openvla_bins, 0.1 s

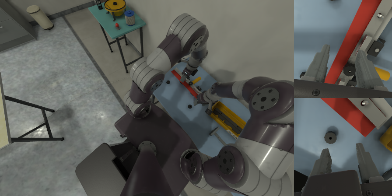R 356 38 667, 6 34 94, 100 6 -8, 46. L 276 -148 721, 1 38 93, 67 -69 27, 46. Base. Camera 733, 0 -38 -93

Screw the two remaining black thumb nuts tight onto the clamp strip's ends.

123 129 135 125 117 104 123 117 126 132 128 116 98 124 128 128 128
